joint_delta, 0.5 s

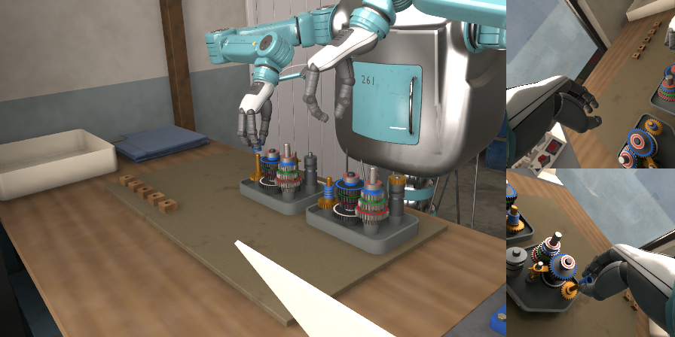R joints 89 46 -88 133 45 -82 77, 445 -122 936, 0 0 -100, 98 21 0, 12, tips 15 33 124, 24 59 125, 6 60 125. L joints 101 49 -76 120 70 -79 52, 498 150 1054, 0 0 -100, -94 34 0, 16, tips 15 -31 124, 24 -62 125, 6 -62 125. Torso joints 270. Base. Camera 1048 652 1227, -57 -75 -34, -78 62 -6

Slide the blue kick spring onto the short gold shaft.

R493503498499494508500488t501511497i499494498m500494498 L500500500500500500500501t500500500i500500500m500500500 B500500500
